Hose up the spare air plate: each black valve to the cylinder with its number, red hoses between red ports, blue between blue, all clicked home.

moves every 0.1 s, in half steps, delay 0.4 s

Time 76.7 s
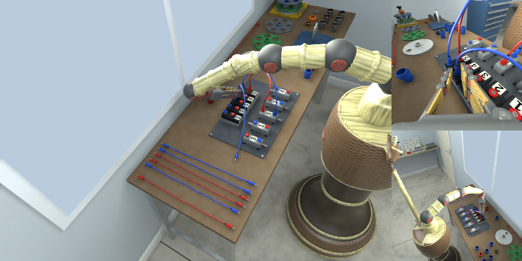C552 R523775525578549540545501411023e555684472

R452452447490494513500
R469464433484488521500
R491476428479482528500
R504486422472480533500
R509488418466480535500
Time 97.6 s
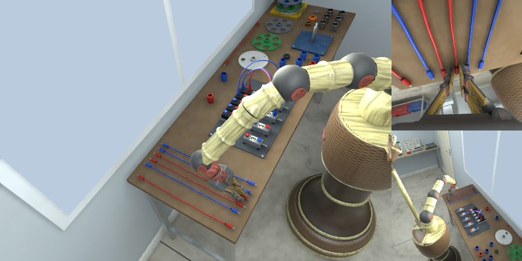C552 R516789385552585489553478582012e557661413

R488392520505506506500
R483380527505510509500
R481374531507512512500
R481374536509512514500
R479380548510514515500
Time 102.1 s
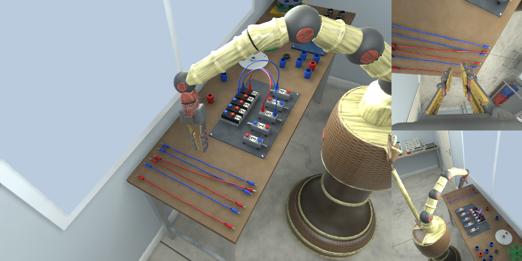C552 R477744420508593465594481471023e567631442

R442520527494562505500
R445518527495562507500
R445518527496562508500
R443516525498562507500
R445518524498562507500
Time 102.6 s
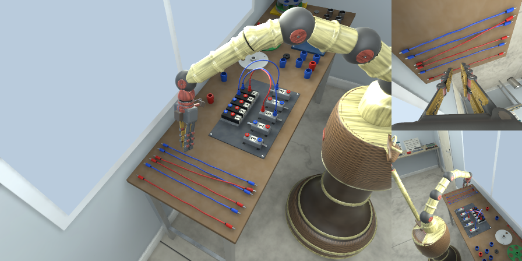C552 R460750427484591462565480426023e565635447

R445520524499562508500
R446520523499562508500
R445518521500560510500
R448516522502558509500
R451514519502556509500
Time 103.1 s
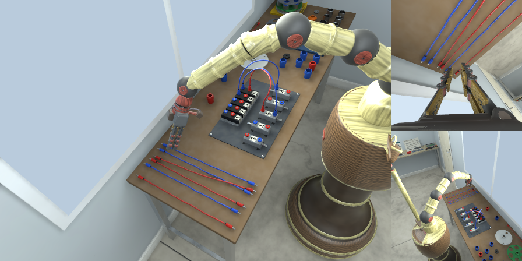C552 R445756434462589475516480403023e563639447

R453524518502552509500
R456540515502548506500
R472550510503534503500
R489546506503516503500
R501532502
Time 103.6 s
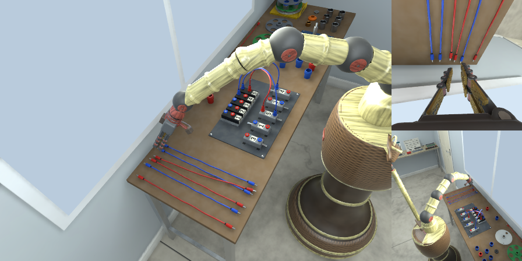C552 R429763441449586501462479410023e557650440

R504518499
R504510499
hold
hold
hold
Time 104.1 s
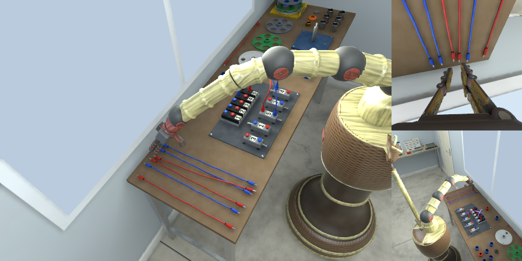C552 R424774442448585510449479417023e553661438

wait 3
R506496501
hold
R506494501
hold
hold
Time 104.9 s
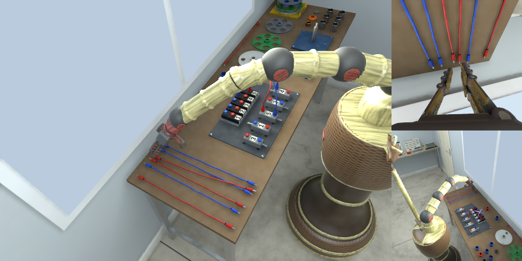C552 R424775442448585510449479416023e552663437

R504506502
R504520502
R504536505500498500500
R504544505
R504540505
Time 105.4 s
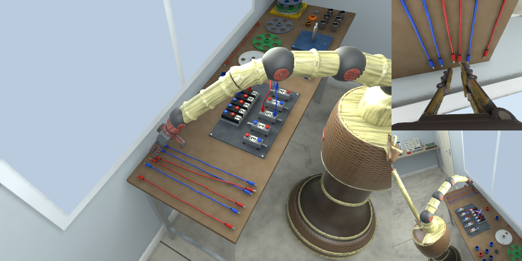C552 R425775442448585510449479416023e553662437

R503528500
R503520500
R504516499
R502510499
R503506497
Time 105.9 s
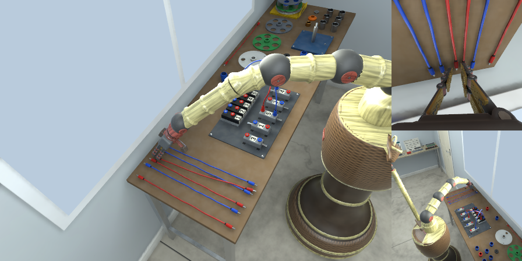C552 R425785442448585510450479416023e551669438

hold
R504500499
hold
hold
hold
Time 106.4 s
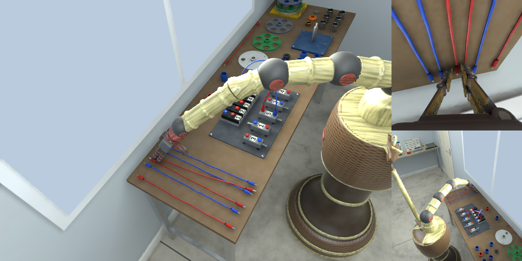C552 R424789442448585510450479416023e550673438

R504500502500498500477
hold
hold
R504500499
hold
hold
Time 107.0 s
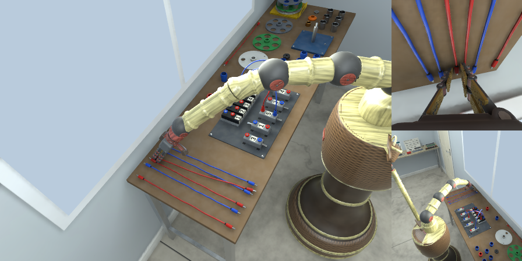C552 R424789442448585510450479416023e550673438

hold
hold
hold
hold
hold
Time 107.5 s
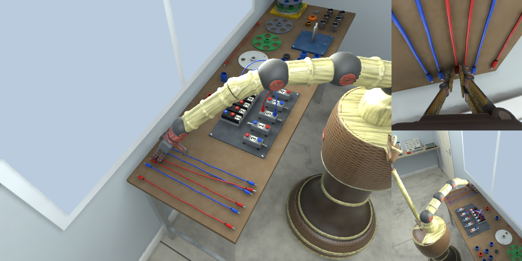C552 R424790441448585509451479416013e550673438

hold
R505494503
R505486503
R505468503
R506448501
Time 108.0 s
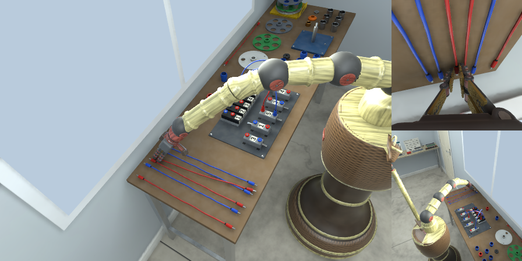C552 R424790441448585509451479416012e550673438

R515426496499498498500
R528408493498494494500
R539390491498490491500
R552384488496486488500
R558380486496484485500
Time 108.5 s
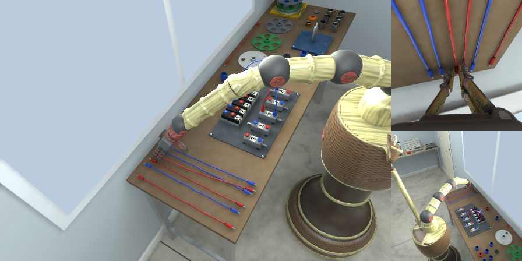C552 R425785442448585509451479415012e551668438

R561380487496482485500
R560378485496482485500
R561380484496482485500
R563380485496482483500
R565380488498482481500
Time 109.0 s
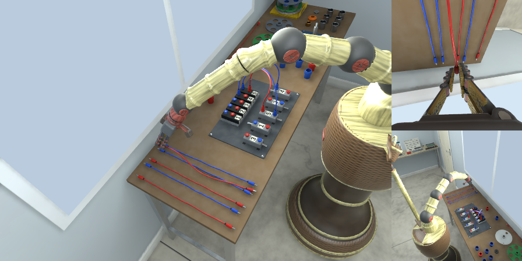C552 R435758439453588503458480412012e560643439

R573390498498476478500
R587408512497468471500
R596444530498460466500
R596488549500456462500
R590536561503456459500
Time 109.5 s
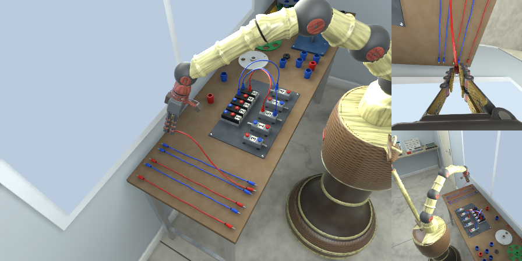C552 R451727434465594494470482406012e573622440

R581566565506458459500
R575580568508458462500
R575584568511460466500
R578582568515460467500
R579582570518460468500
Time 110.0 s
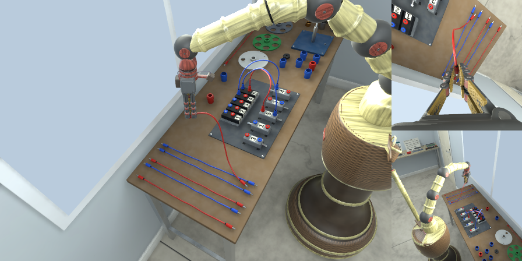C552 R474718443497599487499487401012e577618446

R579576575519460466500
R576566585522458467500
R574548595523458468500
R573530603527458470500
R570514608530458473500
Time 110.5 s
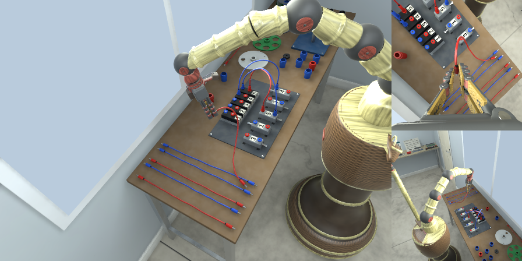C552 R493740460530595502532492406012e569629449

R564502611531460475500
R559502604530466476500
R555512594528472480500
R550524581523480484500
R545534569520488486500
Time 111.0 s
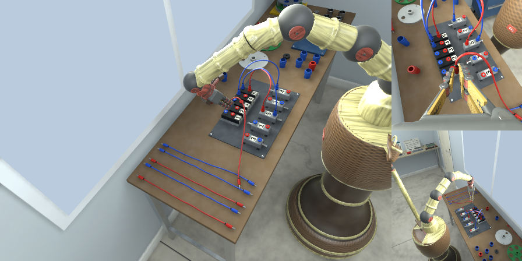C552 R512752484548580535563497422012e566635451

R541538557517492489500
R539542548512496490500
R534536539511498491500
R529532533509500492500
R522524524507500497500
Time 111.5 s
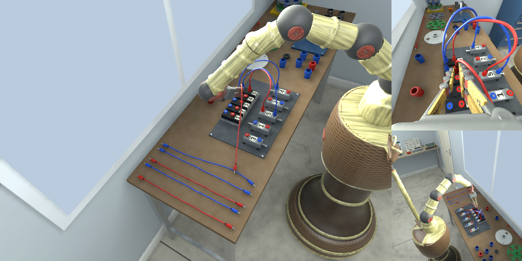C552 R525756507550561561578500437012e565638454

R517516517504500499500
R510508510
R507500505502498499500
hold
R503498500500500500500
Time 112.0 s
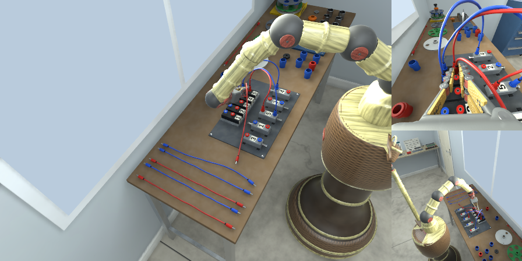C552 R533766516553551567579500438012e562647458

R501498502
hold
hold
hold
hold
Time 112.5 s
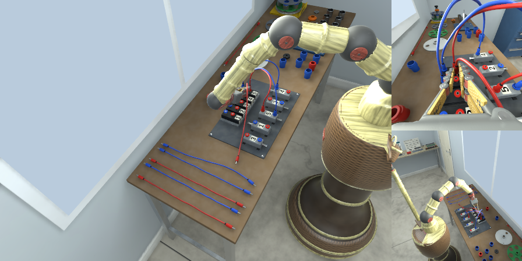C552 R534767517553550569579500439012e561649458

hold
R503498500
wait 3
R500502500
R496508498502500499500
R493510498
R496510498500500497500
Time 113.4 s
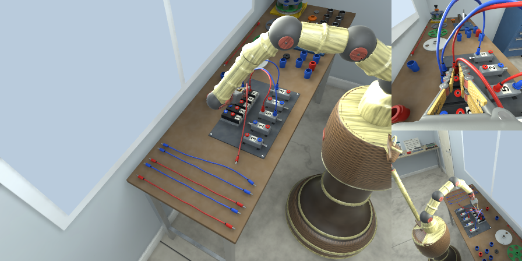C552 R534767517553550568579500439012e561649458

R501508502
R505508506
R506508508
R507508505
R504508502
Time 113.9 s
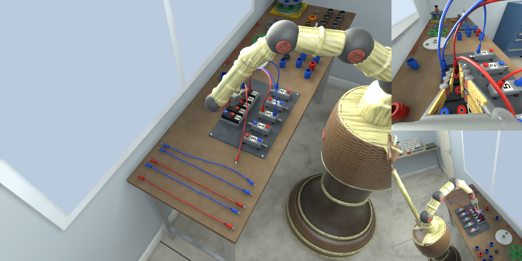C552 R532770517554549569579499438012e560652458

R503510500
R503514500498500501500
R506516501497500503500
R507524502494500502500
R508530501491500502500
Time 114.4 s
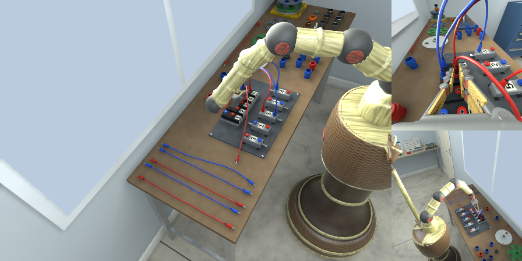C552 R533773518554548569579499438012e559655459

R511534501491500502500
R511534501490500503500
R511532501
R511530501493500503500
R508514501497500503500
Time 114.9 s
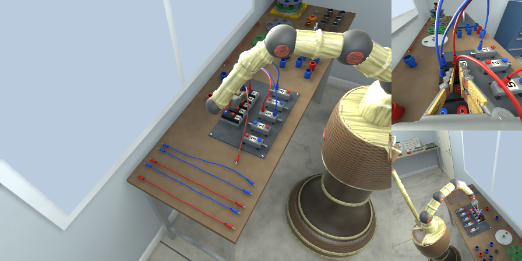C552 R533775518554549568579499439012e558657459

R503498500498500501500
R503494500498500501500
hold
hold
R503496500498500501511
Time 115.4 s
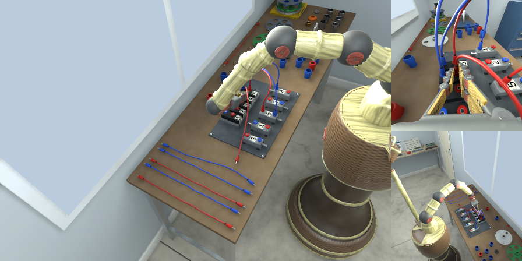C552 R533775518554548569579499439012e558658459

R503500500
hold
hold
hold
R503496500
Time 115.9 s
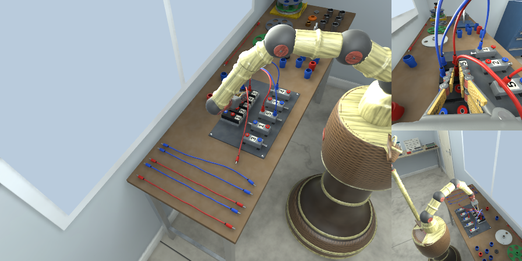C552 R533775518554549569579499439012e558656459

R498488494
R491480486
R484472477
R478464466
R470448457
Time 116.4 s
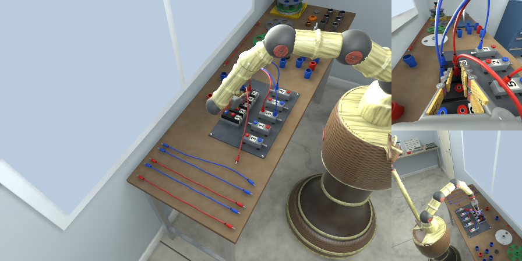C552 R533775517554549568579499439023e558657459

R468430457
R476408468
R491392482
R499380496
R503376500
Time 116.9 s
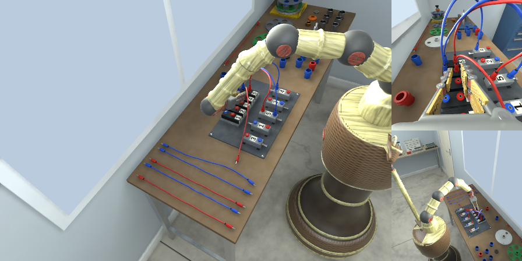C552 R525764508554549569579499439023e559651452

R504378502
R501386502
R501402502
R501420502
R503442500
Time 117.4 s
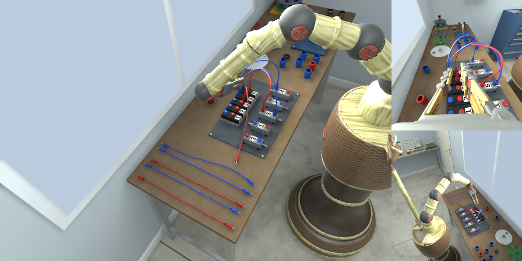C552 R524737505553550569579499439023e566635450

R504460502
R504480502
hold
hold
hold
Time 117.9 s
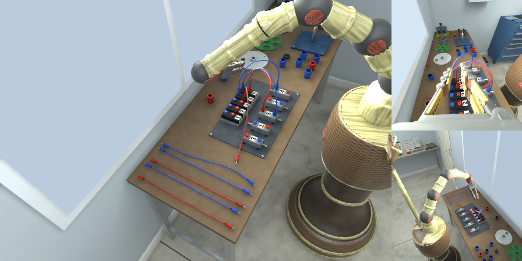C552 R524716505554549568579499439023e574623449

B498494500
R504496502 B495483500
B492471500
B489460500
B486451500
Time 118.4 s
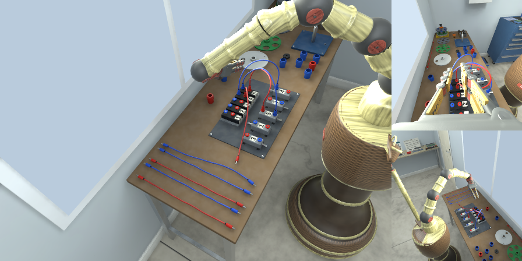C552 R524714505554549568579499438023e575622449

B484445500
B483442500
B483442500
B484444500
B485448500
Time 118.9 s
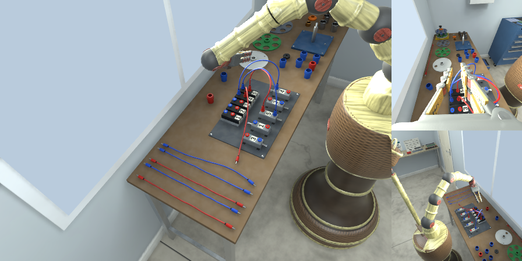C552 R535714523554549568579499438023e585622464

B487456500
B490465500
B493477500
B497489500
hold
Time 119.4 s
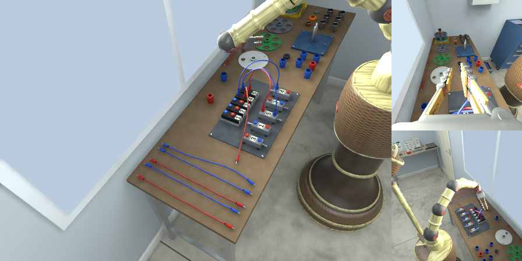C552 R553714550554549568579499439023e604622493

hold
hold
hold
hold
hold
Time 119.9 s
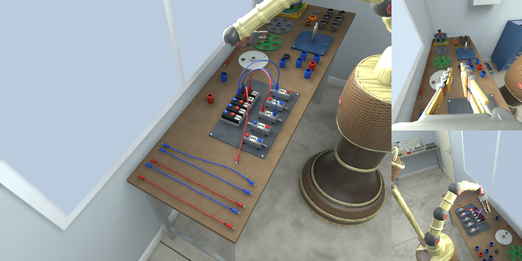C552 R556714554554549568579499439023e608622498

hold
hold
R498498488497500503500
R494498474491498505500
R489496452485496510500
